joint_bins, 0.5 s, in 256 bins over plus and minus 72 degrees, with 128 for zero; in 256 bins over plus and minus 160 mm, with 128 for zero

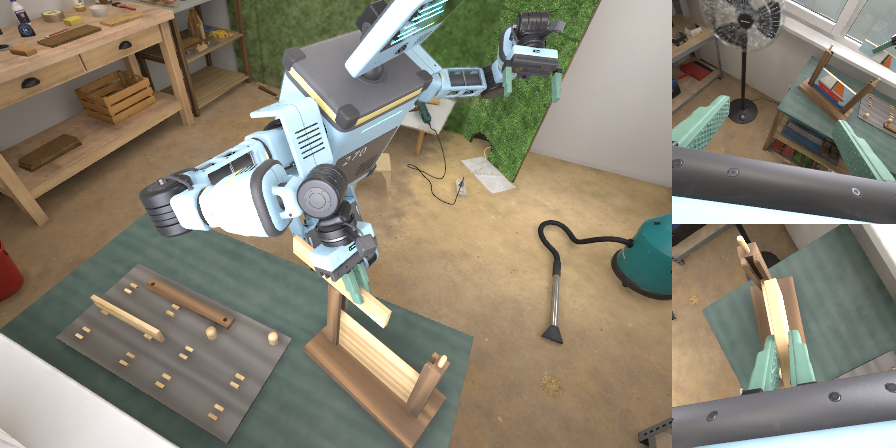R joints -43 98 88 117 -92 85 33, 466 -421 375, 47 2 -88, 4 -100 0, 11. L joints 88 66 -16 124 -74 77 11, 420 243 526, 54 -69 -48, -77 -64 5, 110. Torso joints 447. Base. Camera 688 -727 930, -49 51 -71, 70 71 3

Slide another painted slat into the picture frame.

124 154 119 105 124 116 132 0 128 128 128 128 128 128 128 255 128 128 128 128
